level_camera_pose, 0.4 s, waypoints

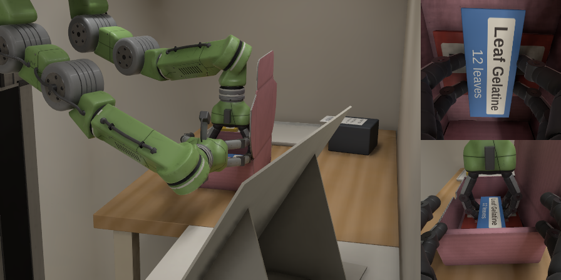R 18 365 1342, 27 10 96, 96 0 -27, 112, tips 18 -65 147, 18 64 147, -18 64 146, -18 -64 146. L 49 434 1459, -1 100 0, 97 1 -26, 52, tips 19 34 146, 18 -34 146, -18 -34 146, -18 34 146. Base. Camera 464, 0 25 97, 100 0 0
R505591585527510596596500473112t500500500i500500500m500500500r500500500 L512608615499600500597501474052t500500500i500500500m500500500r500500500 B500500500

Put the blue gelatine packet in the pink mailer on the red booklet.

R504593585526511596596500474113t500501500m500500501r500501500 L512609615500600500597500474056t500503500i500498500m500498500r500502500
